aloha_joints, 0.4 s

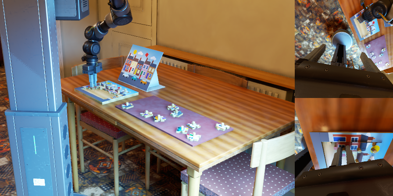R joints 59 8 -105 61 -59 -18 -95, 485 -105 806, 0 0 -100, 84 -54 0, 14. L joints 122 2 -94 132 -66 22 -137, 315 28 1257, 0 0 -100, 0 -100 0, 110. Torso joints 930. Base. Camera -1392 -494 1420, 94 4 -34, 5 -100 1
[2.123, 0.043, -1.634, 2.305, -1.156, 0.377, -2.388, 1.00, 1.030, 0.135, -1.832, 1.071, -1.021, -0.313, -1.651, 0.13, 0.930, 0.000, 0.000, 0.000]

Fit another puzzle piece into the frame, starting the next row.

[2.123, 0.042, -1.634, 2.305, -1.156, 0.377, -2.388, 1.00, 1.041, 0.146, -1.824, 1.105, -1.039, -0.322, -1.632, 0.20, 0.930, 0.000, 0.000, 0.000]
